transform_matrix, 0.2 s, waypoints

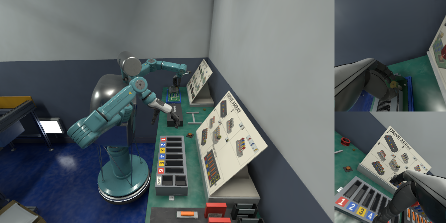R 339 -419 241, 0 0 -100, 94 -35 0, 96, tips 15 -12 123, 21 106 124, 4 106 125. L 590 445 65, 0 0 -100, 41 -91 0, 22, tips 15 -28 124, 24 -64 125, 6 -66 126. Base. Camera 255 -1069 701, 13 85 -52, 99 -17 -3
right matrix: 0.348 0.938 0.002 0.339 0.938 -0.348 -0.001 -0.419 0.000 0.002 -1.000 0.241; gripper: 0.096; thumb: 0.015 -0.012 0.123; index: 0.021 0.106 0.124; middle: 0.004 0.106 0.125
left matrix: 0.913 0.407 0.004 0.590 0.407 -0.913 0.003 0.445 0.005 -0.002 -1.000 0.065; gripper: 0.022; thumb: 0.015 -0.028 0.124; index: 0.024 -0.064 0.125; middle: 0.006 -0.066 0.126
base: 0.000 0.000 0.000

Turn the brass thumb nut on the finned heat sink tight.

right matrix: 0.348 0.937 0.002 0.339 0.937 -0.348 -0.001 -0.419 0.000 0.002 -1.000 0.241
left matrix: 0.920 0.391 0.004 0.590 0.391 -0.920 0.003 0.445 0.005 -0.002 -1.000 0.062; gripper: 0.013; thumb: 0.015 -0.032 0.124; index: 0.024 -0.059 0.125; middle: 0.006 -0.061 0.126
